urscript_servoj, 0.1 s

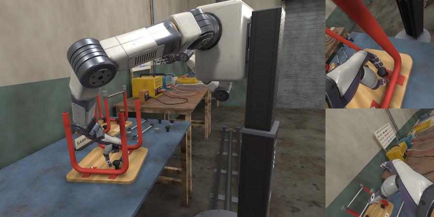R joints 14 23 -10 135 -9 -69 106, 570 -232 1191, 85 46 -25, 50 -86 11, 96, tips 15 -12 123, 21 106 124, 4 106 125, -13 107 122, -28 104 102. L joints 59 65 -103 85 126 -51 -111, 384 341 779, 0 1 -100, 26 97 1, 39, tips 15 -20 124, 24 -74 126, 6 -74 126, -10 -40 65, -22 -39 59. Torso joints 781. Base. Camera -232 844 1201, 56 -79 -25, -82 -57 -4
servoj([0.2392, 0.4061, -0.1696, 2.3639, -0.1641, -1.2033, 1.8545]) # right
rq_move(0) # right
set_thumb([0.015, -0.012, 0.123]) # right
set_index([0.021, 0.106, 0.124]) # right
set_middle([0.004, 0.106, 0.125]) # right
set_ring([-0.013, 0.107, 0.122]) # right
set_little([-0.028, 0.104, 0.102]) # right
servoj([1.0271, 1.1264, -1.8052, 1.4785, 2.1982, -0.8950, -1.9320]) # left
rq_move(151) # left
set_thumb([0.015, -0.020, 0.124]) # left
set_index([0.024, -0.074, 0.126]) # left
set_middle([0.006, -0.074, 0.126]) # left
set_ring([-0.010, -0.040, 0.065]) # left
set_little([-0.022, -0.039, 0.059]) # left
set_torso([0.781])
set_base([0.000, 0.000, 0.0000])

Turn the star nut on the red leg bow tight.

servoj([0.2410, 0.4055, -0.1701, 2.3625, -0.1647, -1.2047, 1.8544]) # right
servoj([0.9682, 1.2436, -1.8101, 1.6197, 2.2721, -0.5351, -1.6342]) # left
rq_move(178) # left
set_thumb([0.015, -0.025, 0.124]) # left
set_index([0.024, -0.068, 0.126]) # left
set_middle([0.006, -0.069, 0.126]) # left
set_little([-0.021, -0.039, 0.058]) # left
set_base([0.000, 0.000, 0.0003])
